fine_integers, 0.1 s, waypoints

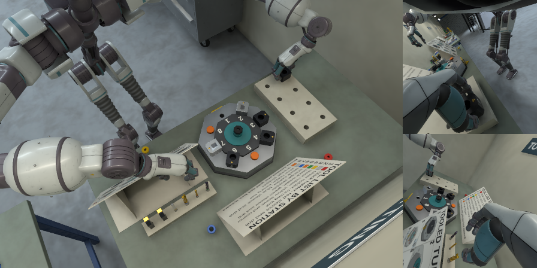R 716 -157 291, 1 0 -100, 64 77 1, 46, tips 21 25 153, 34 91 155, 9 91 155. L 637 570 83, -1 -2 -100, 22 97 -2, 50, tips 21 -22 153, 34 -93 155, 9 -92 155. Base. Camera 1031 -276 1164, -37 28 -89, 71 70 -7
71574,-15727,29124,10729,29462,70,4588,2084,2485,15304,3401,9113,15502,944,9114,15472,63727,57049,8295,-3499,-31179,260,4989,2145,-2244,15336,3373,-9342,15487,929,-9204,15498,0,0,0

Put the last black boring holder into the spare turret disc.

71583,-15709,29120,10814,29462,44,4594,2098,2445,15329,3388,9157,15516,947,9118,15473,63746,57051,8319,-3635,-31173,265,3237,2146,-2423,15339,3373,-8669,15487,929,-9104,15498,19,14,0
